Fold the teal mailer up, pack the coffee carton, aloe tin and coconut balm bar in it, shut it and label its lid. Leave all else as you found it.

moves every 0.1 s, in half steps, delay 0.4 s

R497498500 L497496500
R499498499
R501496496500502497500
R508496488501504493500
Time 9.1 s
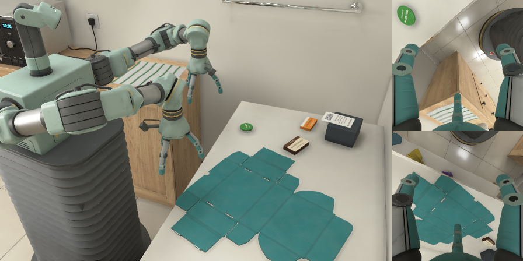C534 R478671471500600500547500588142t500418647i571541647m429541647e432597419 L497662561499600500453500412142t500582647i571459647m429459647e463626617

R518496481503508489500
R529494472502512483500
R539492465505516477500
R548490455506518473500e484502465
R557486446508520466500e479498461
R564480436509522462500
R569474428510522457500
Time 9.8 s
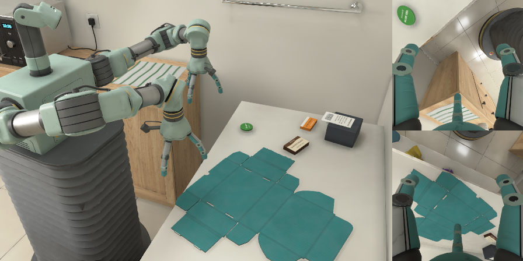C534 R481671469505600501550497587142t500418647i571541647m429541647e431598417 L497662561499600500453500412142t500582647i571459647m429459647e463626617

R572466422512522453500e466504443
R573460415513522449500e462506439
R573452409516520446500e456504436
R566444405516518443500e450510430
R560436402517514442500e446512429
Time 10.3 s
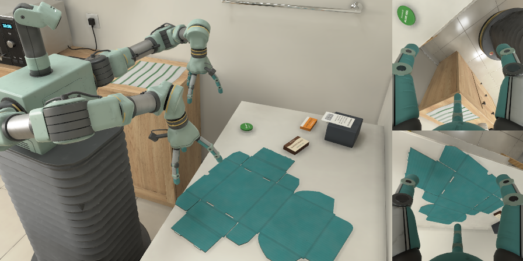C534 R493668459527596504559480578142t500418647i571541647m429541647e427597409 L497662561499600500453500412142t500582647i571459647m429459647e463626617

R549428403518508440500e439514428
R537424406518504440500e433514428
R523420409517498442500e429516430
R508420414514494444500e428522431
R492422418513490446500e422522434
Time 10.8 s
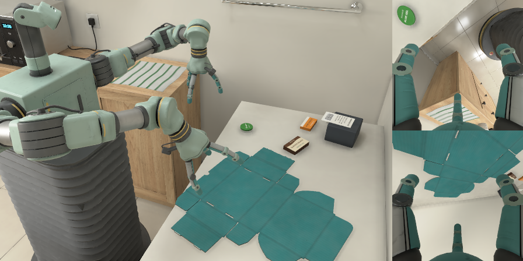C534 R509659441560580507557452567142t500418647i571541647m429541647e418598395 L497662561499600500453500412142t500582647i571459647m429459647e463626617

R477428420509486450500e419524437
R463432423506484453500e418526441
R452438426503484459500e417526445
R440446429499484463500e411528448
R433456434498484468500e411528454
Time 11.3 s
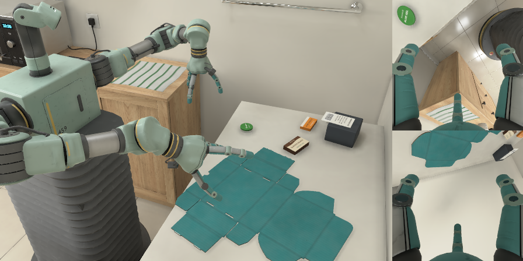C534 R515643423585550515532426560142t500418647i571541647m429541647e403601381 L497661561499600500453499412142t500582647i571459647m429459647e463626618

R426466438494482472500
R424476444494482478500
R421486450491482483500
R423494457490484488500
R424502461488486489500e426528479
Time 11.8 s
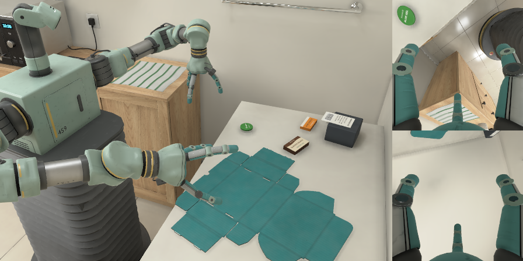C534 R507631409594524526504420560142t500418647i571541647m429541647e386605370 L497661561499600500453499412142t500582647i571459647m429459647e463626618

R427508466488486492500e433528483
R431516471490488496500e439528486
R437518473490490499500e446522490
R444518477490492502500e452520493
R451516481490492502500
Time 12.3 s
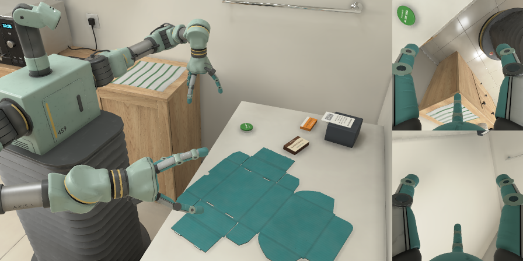C534 R492628399592514535487424564142t500418647i571541647m429541647e369610364 L497661561499600500453500412142t500582647i571459647m429459647e463626618

R459514485
R467512488494494503500
R476508491
R486504495
hold
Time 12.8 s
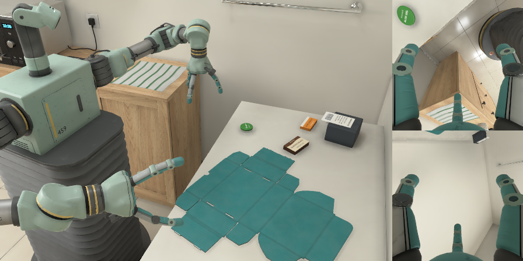C534 R480632394590516540482429568142t500418647i571541647m429541647e357615362 L497661561499600500453500412142t500582647i571459647m429459647e463626617

hold
R496498502
hold
L497498500
hold
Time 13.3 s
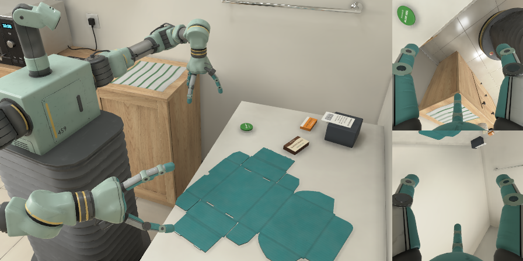C534 R476634392589518542481430569142t500418647i571541647m429541647e353616361 L497661561499600500453500412142t500582647i571459647m429459647e463626617

hold
hold
R497496500
R496494502
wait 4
R497498503499498499500
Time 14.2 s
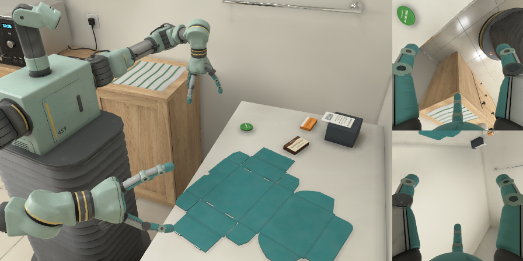C534 R476634392589518542481430569142t500418647i571541647m429541647e353616361 L497662561499600500453500412142t500582647i571459647m429459647e463626617

R493496513496494499500
R488496527493488502500e506500500
R481498546490478502500e508500500
R473500563486470503500e511500500
R465504577479462505500e511498500
R454510586473454508500e516494501
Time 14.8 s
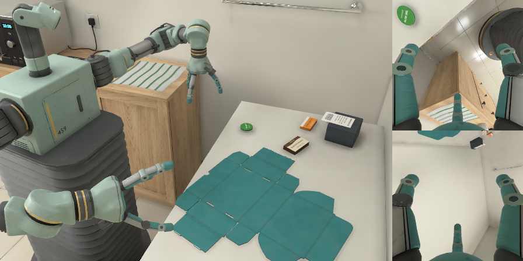C534 R475633393588518544480431570142t500418647i571541647m429541647e353616361 L497662561499600500453500412142t500582647i571459647m429459647e463626617

R441520591468448511500e516494501
R430530585464446515500e517490502
R420540578457444519500e520488502
R412548563450446524500e524488504
R409554543446448528500e524486504
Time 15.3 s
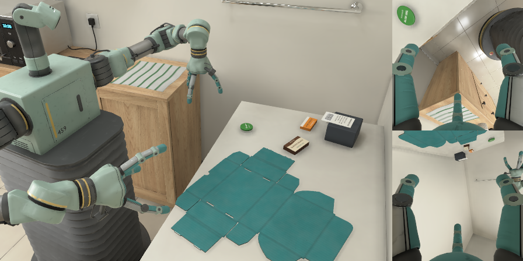C534 R469635407575527560465439571142t500418647i571541647m429541647e354615362 L497662561499600500453500412142t500582647i571459647m429459647e463626617

R410558522441454530500e524488504
R412558499437460531500e521486504
R417552479434468531500e523484505
R424544461434476531500e523484505
R434532448434484531500e523484505
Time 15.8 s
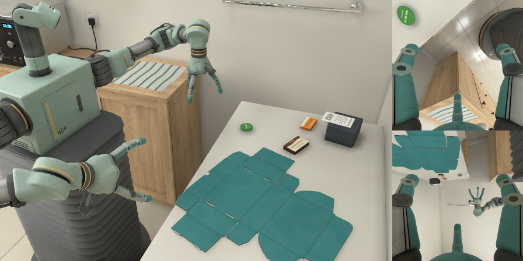C534 R452645421545557569446455572142t500418647i571541647m429541647e357613362 L497662561499600500453500412142t500582647i571459647m429459647e463626617

R443522441436492527500e523486505
R452512438440498523500e524486506
R460500440445504520500e518488504
R468492444449508515500e518488504
R473488450458512512500e516490504
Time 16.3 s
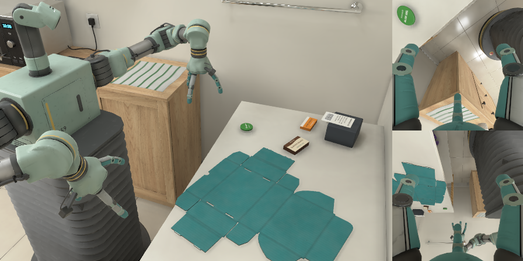C534 R436655415518588543439476576142t500418647i571541647m429541647e360610363 L497662561499600500453500412142t500582647i571459647m429459647e463626617

R479486458465512508500e513490504
R482486466472510506500e513492504
R487488476479508505500e511494503
R490492485486506503500
hold
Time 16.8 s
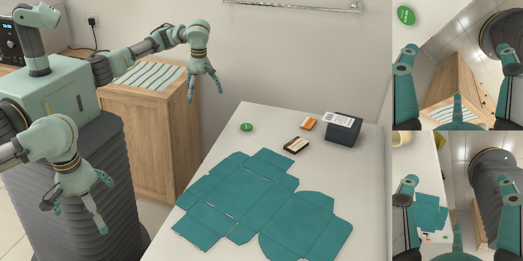C534 R429656402508599509444497583142t500418647i571541647m429541647e363608364 L497662561499600500453500412142t500582647i571459647m429459647e463626617

hold
hold
hold
B500501500
B500507496
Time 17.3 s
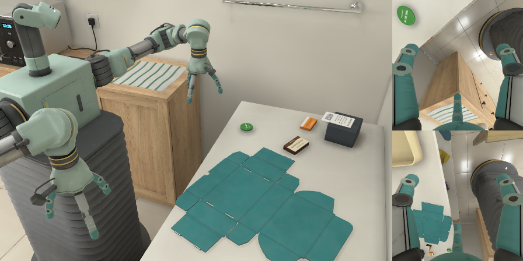C534 R427655398506600497448506585142t500418647i571541647m429541647e364607364 L497662561499600500453500412142t500582647i571459647m429459647e463626617

B500519490
R502496504 B500534483
B501546478
B501554474
B502558472
B502558471
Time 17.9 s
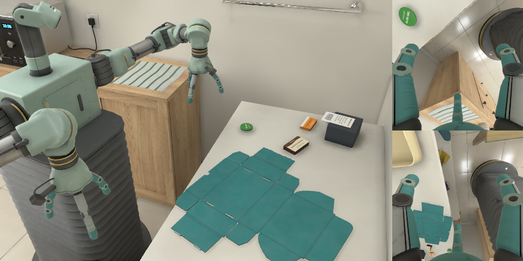C534 R427655399506600497449505586142t500418647i571541647m429541647e364607367 L499661561500600500452500412142t500582647i571459647m429459647e466626619

B501555472
B501548476
B501537482
B500524488
B500511495
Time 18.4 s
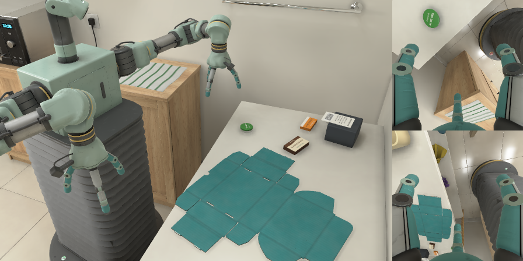C534 R432654419505600496458506590142t500418647i571541647m429541647e366607392 L519662574499600500444499417142t500582647i571459647m429459647e491626633

hold
hold
hold
hold
hold
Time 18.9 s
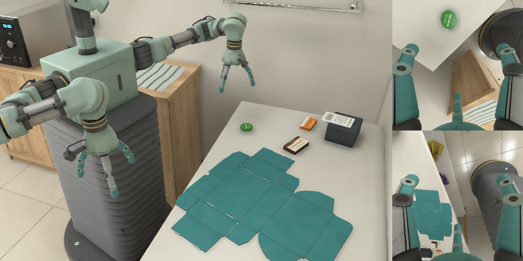C534 R435654431505600496463506593142t500418647i571541647m429541647e366607407 L532662580499600500439499421142t500582647i571459647m429459647e507626641

hold
hold
hold
R531520511501496490500t500504500i497498500m503498500 L511502474497486503500t500496500i496502500m504502500
R566540521501492482500t500512500i490494500m510494500 L526508450493470507500t500488500i489506500m511506500
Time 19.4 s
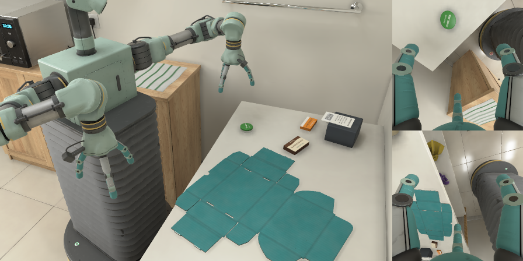C534 R435654430505600496463506593142t500418647i571541647m429541647e367607407 L531662579499600500439500421142t500582647i571459647m429459647e506626641

R596558530501488476500t500512500i490494500m510494500 L538514428490460510500t500488500i490506500m510506500
R607566533502486472500t500510500i491495500m509495500 L543516420490454510500t500490500i491506500m509506500
R608568534501486470500t500506500i491495500m509495500 L542516418489454509500t500494500i491506500m509506500
R607568536502486469500t500505500i491495500m509495500 L542514418489452509500t500495500i490506500m510505500
R606570534502486469500t500505500i491495500m509495500 L539514418488452510500t500495500i490505500m510505500
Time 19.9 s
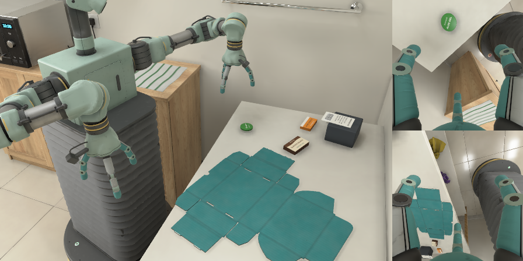C534 R439657431509600496462507592138t500423647i567538647m433538647e370609407 L532662577498600499444498417137t500577647i566462647m434462647e508626639

R604572533502486469500t500506500i491495500m509495500 L542514418488452510500t500494500i490505500m510505500
R603576531501486470500t500507500i491495500m509495500 L542514418488452510500t500493500i490505500m510506500
R601576533501488470500t500508500i491495500m509495500 L542514418488452510500t500492500i490506500m510506500
R600578532501488470500t500508500i490494500m510494500 L542514418489452509500t500491500i490506500m510506500
R593574530501488473500t500508500i490494500m510494500 L540514417489452509500t500491500i490506500m510506500
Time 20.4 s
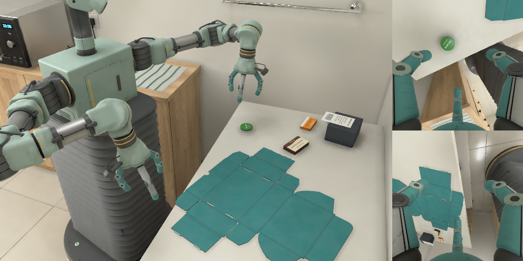C534 R461671438527596499455514588106t500436647i552530647m448530647e383619406 L541666560493599490473488404105t500564647i551471647m449470647e516628627

R566554521501492479500t500508500i490494500m510494500 L540516417489454509500t500491500i496503500m504503500
R536530512t500508500i495497500m505497500 L540516417488454510500t500490500i495503500m505503500
R513510504t500511500i496498500m504498500 L539518418488452510500t500488500
L539518418488452510500t500498499i495502499m505502499
Rt500506498i490494497m510494497 L540520420489452509500t500491498i486508496m514508496
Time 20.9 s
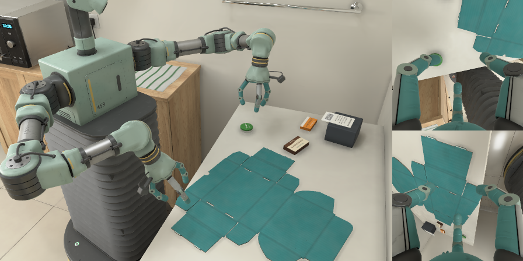C534 R482686445545589503451522584078t500448647i538522647m462522647e395634407 L550669544490597480507480402074t500552647i536479647m464479647e522632615

Rt500503499i499499499m501499499 L542524418489452509500t500498499i498501499m502501499
Rt500505499i495497499m505497499 L542526418489452509500t500491499i493504498m507504498
Rt500502501i504502501m496502501 L540528417489452509500t500499501i507496502m493496502
Ri503502501 L539530418489452509500t500500501
L539532418488452510500
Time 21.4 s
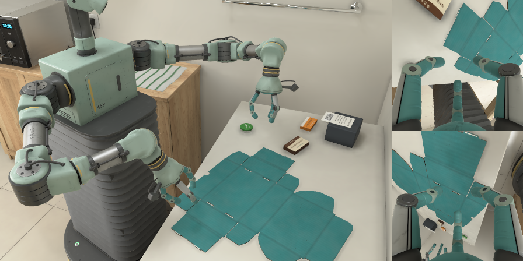C534 R487690446549587504451524583057t500461647i530517647m470518647e397639408 L559673527491595469539475411055t500540646i528483646m472483646e526637602

L540534420488452510500
L542534418488454510500i501500500m499500500
L539536418489454509500
L539536418489452509500
L539536418489452509500
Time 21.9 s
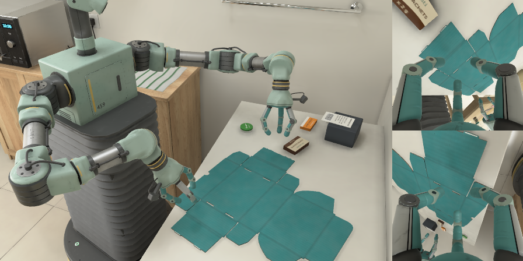C534 R487690446550587504451524583055t500464647i530518647m470517646e397639408 L568679511496592460567473431055t500535647i530482647m470482647e527643588

L538532423489454509500
L526524444493466507500
L513512469
hold
hold
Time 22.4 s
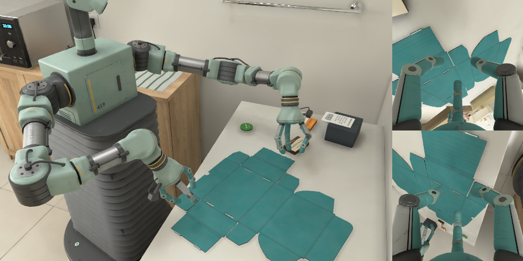C534 R487690446550587504451524583056t500464647i531518647m469518646e397639408 L577686494504588453587474458056t500536647i531482647m469482647e526648572

hold
hold
hold
hold
L494496500
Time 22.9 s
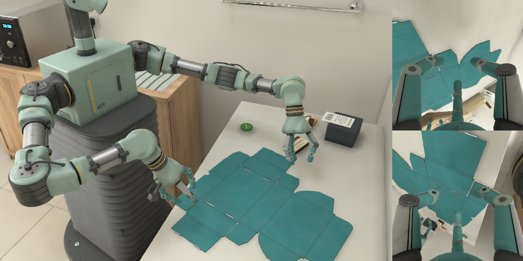C534 R487690446550587504451524583056t500464647i531518647m469518646e397639408 L581690487508587452593476472056t500536647i531482647m469482647e525648564

L493494502
hold
L494494503
hold
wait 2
R497520500 L497520500
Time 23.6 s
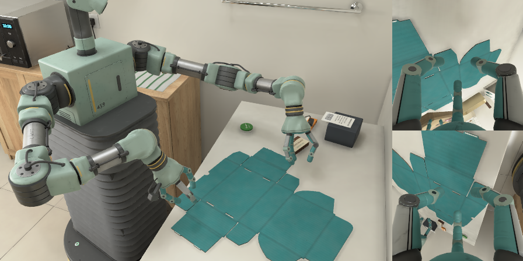C534 R487690446550587504451524583056t500464647i531518647m469518646e397639408 L581690487508587452593476473056t500536647i531482647m469482647e525648564

R496542502e499522501 L497542500
R494558500 L499558499
R496560499 L499558499
R497550500 L497550500
R499542501 L494540500
R499524501 L494524500
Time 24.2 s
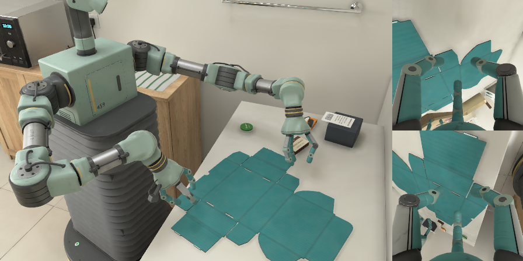C534 R487693446550587504451524583056t500464647i531518647m469518646e397640408 L580692487508587452593476472056t500536647i531482647m469482647e525650564

R500514500
R507502501 L487502502e496514496
R516500501 L480498500
R523500502 L475498501
R520500502i502501501 L470498499i500499500
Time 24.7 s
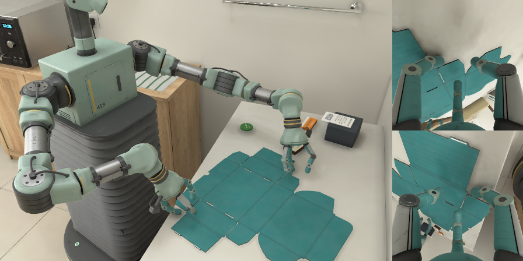C534 R487703446550587504451524583055t500464647i530518646m469518646e396646409 L580703486508587451593476472056t500536647i531482647m469482647e523655563

R497500497i503501501 L456498497
R467502491 L442500494
R444502483 L428502495i501498501
R430502480i505502501 L422500492
R427500481i506503501 L418500491i502496501
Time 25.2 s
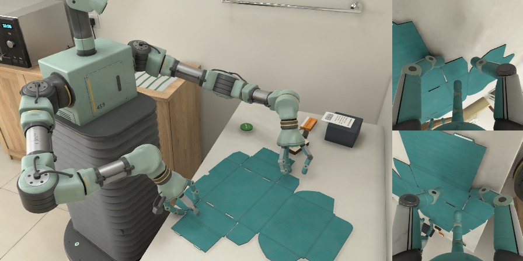C534 R489703446549587504451524584054t500464647i529517646m469518646e399646410 L577703486508587452593476473055t500536647i531483646m469482647e523658565

R427500481 L419500489i502495501
R427500481i507504502 L419500489i502495501
R427502481 L421498491i502494501
R426502479i507504502e425490492 L421500491
R430500480i503502501 L425500492
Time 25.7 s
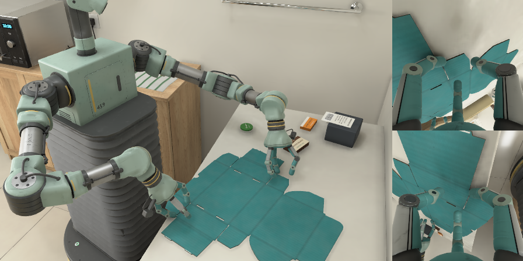C534 R481703443550587504451525583054t500464647i528516646m469518646e390646407 L565703485509587452593475473054t500536647i530485646m469482647e522663572

R449496487i498499499 L445500494i502495501
R470494494i496498499 L467498497
R483484498 L493486499
R487470499i496499499 L504468501i503496501
R499444499501498499500 L493444504496504502500
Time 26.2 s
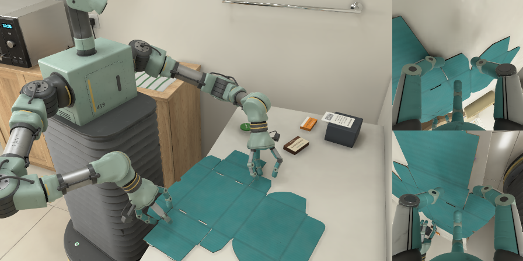C534 R467704439550587504451525583059t500464647i535520648m469518646e375645405 L550703483509587452593475473055t500536647i531482647m469482647e521667576

R515428495504494498500 L469426512493508502500i500501500
R555440489510488496500i500500501 L427438522487514505500i499503499e499504533
R592466482515482495500i501500500 L393462528483520506500i498504499
R620490476521480492500 L369486533480524509500
R632502474522478491500 L359496535478526509500
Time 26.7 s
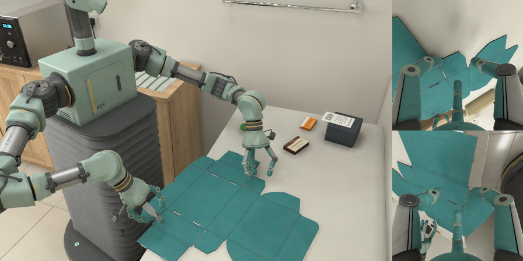C534 R462700437550587504451524583056t500464647i531518646m469518646e370642405 L547699482508587451593476472058t500536647i533478648m469482647e521666576

R637506473522478491500 L355498536476526510500
R635506474521476490500 L352498536476526510500
R634504473522476488500 L355498536476526510500
R630504474521478490500 L359500535478526509500
R617506476520480491500 L371500531480524509500
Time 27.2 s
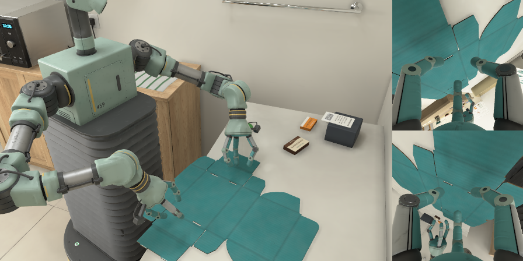C534 R479694434551584519442517580056t500464647i531518646m469518646e381642405 L527692487498581442590476463056t500536647i531482647m469482647e519670586

R603506479517484491500 L386500527483522509500
R590504481514486491500 L399502522485520507500
R566502486510490493500 L398520514489516506500
L391544501490512504500
R516498498503498497500 L408546495
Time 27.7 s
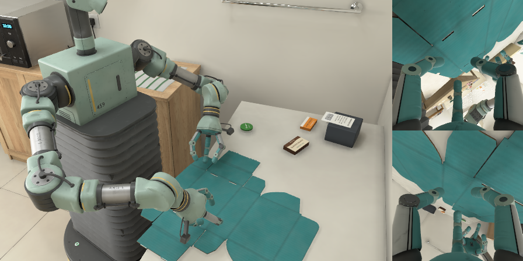C534 R506695430551577540431509571056t500464647i531518646m469518646e406647412 L499692493483571432584474452056t500536647i531482647m469482647e512681596

L439530494
R497496500
hold
hold
hold
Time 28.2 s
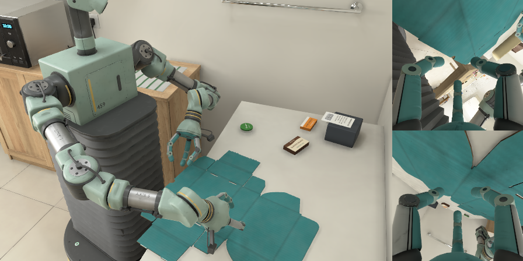C534 R519696427550572549426507567056t500464647i532518646m469518646e422648422 L478697495473564428580474446056t500536647i531482647m469482647e504690599

hold
hold
L500498500
L500500500
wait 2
L499498501
hold
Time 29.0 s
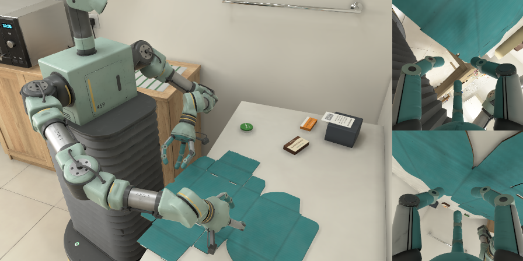C534 R519696427551571549426507567056t500464647i532518646m469518646e422648422 L475699494472564428580473446056t500536647i531482647m469482647e503692598

hold
R504516504499496499500 L501524490500496500500
R511534505498494496500 L504546479500492500500
R514544505500498497500 L515548470500490500500
R510542501501502501500 L526526470
R503526500 L528496474
R497518500 L524468481
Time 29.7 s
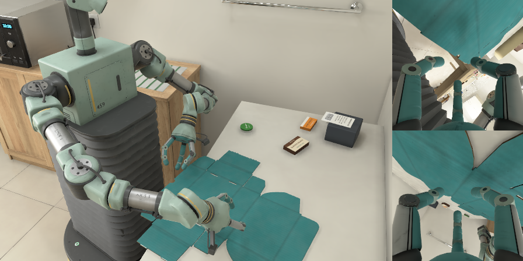C534 R519697427550571549425507566056t500464647i532518646m469518646e422648422 L475701494473564428580473446056t500536647i531482647m469482647e502692599

Ri506500502 L519434485
Ri509501503 L518404487
Ri511501503 L521382484
Ri512501503 L525370480
Ri514502504 L535368472
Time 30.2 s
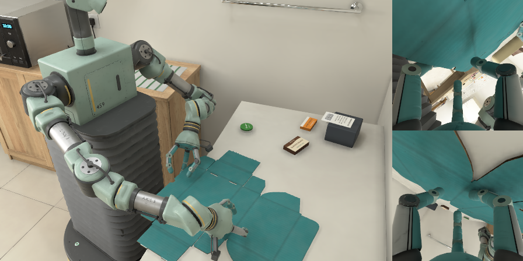C534 R521702427550571549426506566052t500464647i524517644m469518646e427651426 L480703488476564427582473449056t500536647i531482647m469482647e501694595

Ri515502504 L544370465i498503500
Ri517502504 L557378458
Ri518503503 L565384452i497504499
Ri519503503 L575394444i496504499
Ri520503503 L583404439i496504499
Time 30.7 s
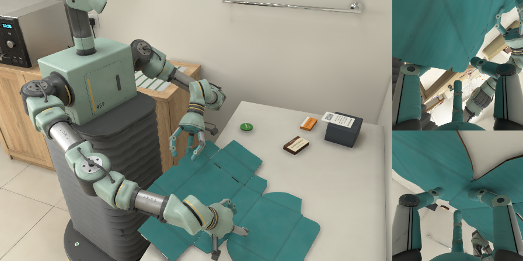C534 R521702427550572549426506567051t500464647i524517645m469518646e428650427 L485681485476564427582473450058t500536647i533480647m469482647e512683585

Ri521504503 L588420434i496504499e521432437
Ri522504503 L590432434e514440439
Ri523504503 L588448437
Ri525505503 L582460440i497503499
Ri526505503 L574474446
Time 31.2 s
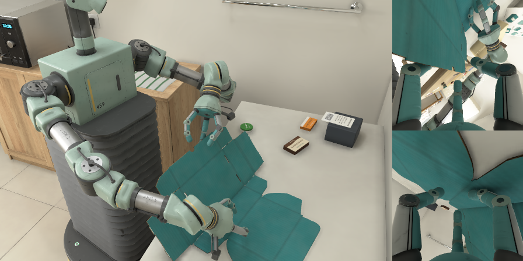C534 R521702427550572549426506567052t500464647i525517646m469518646e428650427 L499660475476564427582474449057t500536647i532481647m469482647e521667573

Ri526505503 L568482452
Ri527505503 L563488455
Ri528506502 L558490459
Ri529506502 L542494471
Ri529507502 L518496487i499502500
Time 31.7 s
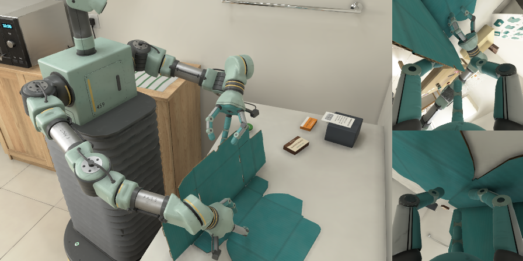C534 R521702427550571549426506567053t500464647i526516646m469518646e428650427 L517651462475564427582474449055t500536647i531483646m469482647e523654561

Ri529507502 L475502518
Ri530507502 L433506547
L405518567i500501500
Ri531507502 L393528575e496562557
Ri531508501 L393542575e490568557
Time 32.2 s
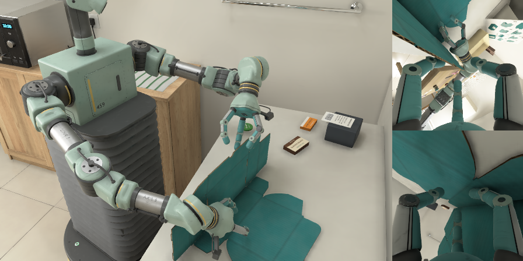C534 R521702427550571549426506567054t500464647i528517646m469518646e428650427 L524650457476564427582474449055t500536647i530483646m469482647e523650556

Ri532508501 L394554573i501500501e484570554
L400566570e480574558
Ri532509501 L405578567i502499501
Ri532509501 L414590562
Ri533509501 L422600556i501499500
